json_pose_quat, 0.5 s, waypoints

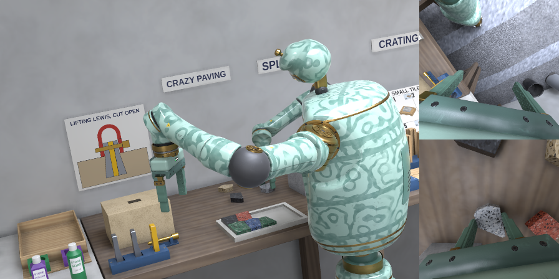R 402 -435 829, 0 -1 -100, 80 -60 0, 54. L 416 422 1107, 0 0 -100, 0 100 0, 110. Base. Camera -194 1691 1608, 35 -90 -25, -94 -32 -14
{"right": {"position": [0.402, -0.435, 0.829], "rotation": [0.003, 0.895, 0.445, -0.002], "gripper": 0.054}, "left": {"position": [0.416, 0.422, 1.107], "rotation": [0.000, 0.000, -1.000, 0.001], "gripper": 0.110}, "base": [0.000, 0.000, 0.000]}

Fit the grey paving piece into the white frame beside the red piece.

{"right": {"position": [0.397, -0.392, 0.865], "rotation": [0.003, 0.859, 0.513, -0.002], "gripper": 0.044}}
